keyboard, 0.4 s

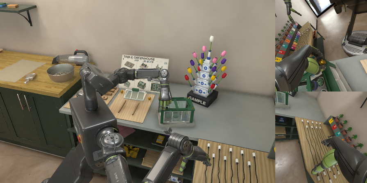R 233 811 682, 0 100 0, 89 0 45, 96, tips 15 -12 123, 21 106 124, 4 106 125, -13 107 122, -28 104 102. L 157 899 1243, 0 100 -1, 0 1 100, 18, tips 15 -31 125, 24 -63 125, 6 -63 126, -10 -41 60, -21 -40 54. Base. Camera 1065, -1 53 85, 100 1 0

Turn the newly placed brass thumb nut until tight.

L> e15 x15
